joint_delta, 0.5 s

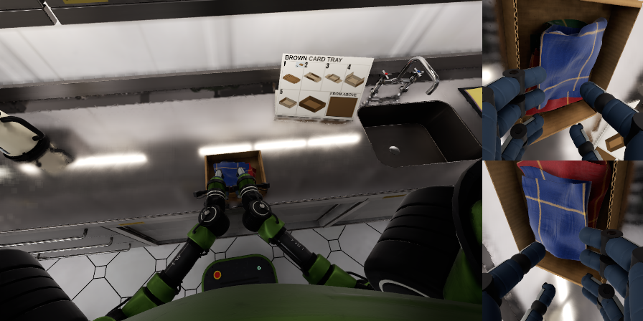R joints -38 -23 112 -63 -36 -103, 440 -52 119, 54 14 -83, -84 4 -54, 31, tips 0 -25 145, 12 24 147, -12 23 146. L joints -44 -20 109 -63 -41 -102, 441 12 119, 53 -15 -83, 84 2 54, 31, tips 0 25 145, 12 -23 147, -12 -24 147. Torso joints 829. Base. Camera 96 -10 917, 48 -7 -87, -15 -99 0

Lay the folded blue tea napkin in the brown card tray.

R556549498650501345579t500461500i500539500m500539500 L556545496623508370578t500538500i500460500m500461500 B500500500
